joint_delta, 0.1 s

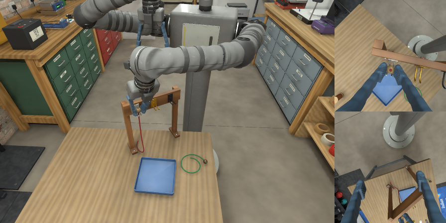R joints 107 45 -60 131 -108 144 -144, 290 -178 399, 0 0 -100, -5 100 0, 124. L joints 99 -4 -89 49 -98 107 -113, 570 -141 276, -20 -30 -93, -73 68 -6, 18. Camera 1084 131 768, -72 -22 -66, -29 96 -1

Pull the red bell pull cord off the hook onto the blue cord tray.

L522534531533480493543482
